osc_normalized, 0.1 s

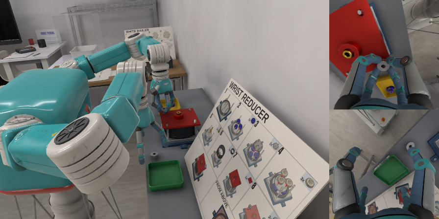R 337 -210 110, -1 1 -100, 100 -4 -1, 121, tips 0 -67 123, 67 0 123, 0 67 123, -67 0 124. L 427 49 96, 0 0 -100, -92 -39 0, 20, tips 0 14 122, 17 0 122, 0 -19 123, -16 0 122. Base. Camera 363 -820 510, 7 90 -43, 99 -11 -8

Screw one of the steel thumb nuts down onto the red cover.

[0.000, 0.000, 0.000, 0.000, 0.000, 0.000, -0.92, 0.000, 0.000, 0.000, 0.000, 0.000, 0.000, 0.000, 0.000, 0.000, 0.000, 0.000, 0.000, -0.001, 0.003, 0.000, -0.001, 0.000, -0.356, 0.92, 0.000, 0.000, 0.000, 0.000, 0.000, 0.000, 0.000, 0.000, 0.000, 0.000, 0.000, 0.000, 0.000, 0.000, 0.000]
